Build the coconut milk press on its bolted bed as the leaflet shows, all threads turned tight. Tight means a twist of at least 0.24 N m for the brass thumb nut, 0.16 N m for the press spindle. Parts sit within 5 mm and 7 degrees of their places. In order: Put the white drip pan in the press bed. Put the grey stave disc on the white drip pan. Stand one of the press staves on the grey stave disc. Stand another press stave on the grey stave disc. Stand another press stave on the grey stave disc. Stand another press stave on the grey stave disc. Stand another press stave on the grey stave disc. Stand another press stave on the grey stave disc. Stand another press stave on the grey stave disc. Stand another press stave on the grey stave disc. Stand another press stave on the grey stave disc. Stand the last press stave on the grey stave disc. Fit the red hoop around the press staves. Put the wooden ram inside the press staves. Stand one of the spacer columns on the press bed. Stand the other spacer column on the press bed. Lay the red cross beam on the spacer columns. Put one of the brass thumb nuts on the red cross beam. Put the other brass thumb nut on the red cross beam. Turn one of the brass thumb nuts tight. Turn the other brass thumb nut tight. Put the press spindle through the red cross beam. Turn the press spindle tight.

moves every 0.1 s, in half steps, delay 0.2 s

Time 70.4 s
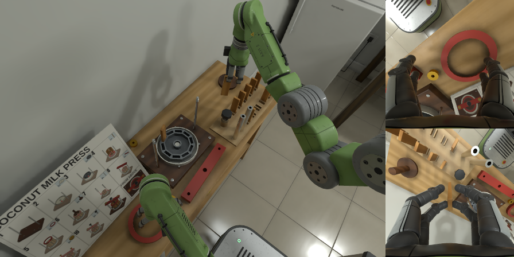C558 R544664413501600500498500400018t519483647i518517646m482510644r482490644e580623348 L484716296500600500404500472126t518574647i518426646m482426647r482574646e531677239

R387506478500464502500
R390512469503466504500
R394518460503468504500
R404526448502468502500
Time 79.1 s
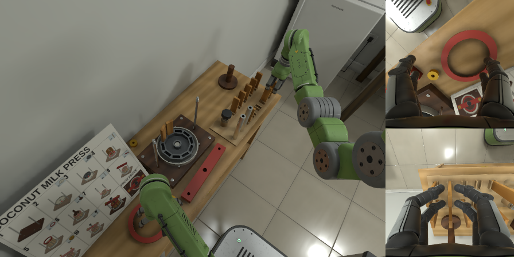C558 R604701435500600499438499421017t519483647i518517646m482517646r482483647e606644358 L484716296500600500404500472126t518574647i518426646m482426647r482574646e531676239

hold
hold
hold
hold
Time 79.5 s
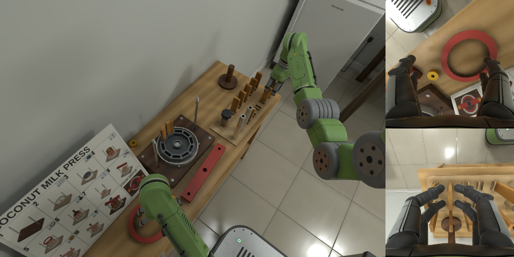C558 R603703435500600500439500421017t519483647i518517646m482517646r482483647e606646358 L484716296500600500404500472126t518574647i518426646m482426647r482574646e531676239

R499498496
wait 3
Rm500484494r500517493
Rm500483493
Rm500484492r500516492
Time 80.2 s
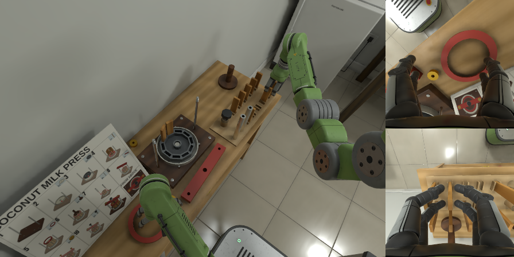C558 R603703435500600500439500421017t519483647i518517646m482516646r482484646e605646358 L484716296500600500404500472126t518574647i518426646m482426647r482574646e531676239

Rm500484492r500516492
hold
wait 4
R499476496
R499450496
